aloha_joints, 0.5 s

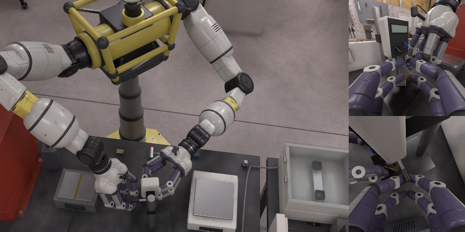R joints -25 135 9 120 -63 30 -86, 666 -453 85, 35 21 -91, 52 -85 0, 0, tips 29 -13 233, 29 10 234, -29 11 234, -29 -11 234. L joints 56 9 -69 91 -107 23 -107, 688 -357 114, 20 -97 -14, -98 -20 0, 14, tips 29 20 235, 29 -19 234, -29 -20 234, -29 20 234. Torso joints 605. Camera 1451 -887 1792, -47 40 -78, 61 79 4
[0.982, 0.153, -1.199, 1.596, -1.869, 0.398, -1.862, 0.07, 0.029, 0.020, 0.235, 0.029, -0.019, 0.234, -0.029, -0.020, 0.234, -0.029, 0.020, 0.234, -0.435, 2.350, 0.154, 2.090, -1.091, 0.516, -1.507, 0.00, 0.029, -0.013, 0.233, 0.029, 0.010, 0.234, -0.029, 0.011, 0.234, -0.029, -0.011, 0.234, 0.605]

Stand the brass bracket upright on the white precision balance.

[0.981, 0.153, -1.198, 1.597, -1.876, 0.399, -1.857, 0.00, 0.029, 0.010, 0.234, 0.029, -0.010, 0.234, -0.029, -0.013, 0.234, -0.029, 0.010, 0.234, -0.434, 2.350, 0.154, 2.090, -1.092, 0.516, -1.506, 0.01, 0.029, -0.015, 0.234, 0.029, 0.012, 0.234, -0.029, 0.012, 0.234, -0.029, -0.012, 0.234, 0.605]
